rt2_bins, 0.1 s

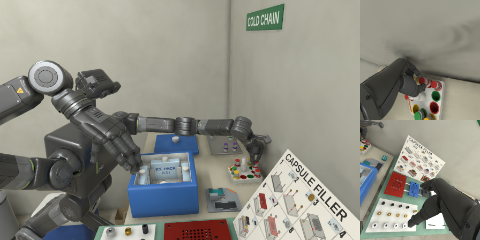R 378 -302 359, 0 0 -100, 100 0 0, 96, tips 15 -12 123, 21 106 124, 4 106 125, -13 107 122, -28 104 102. L 726 215 76, 0 0 -100, -53 -85 0, 7, tips 16 -31 124, 15 -62 125, 7 -45 62, -10 -42 56, -22 -42 50. Base. Camera 661 -688 628, -27 89 -36, 96 27 -6

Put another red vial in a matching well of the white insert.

0 128 128 128 128 128 128 0 128 128 128 128 128 128 128 128 128 128 128 128 128 128 128 128 128 128 128 128 128 255 128 128 128 128 128 128 128 128 128 128 128 128 128 128 128 128 128 128
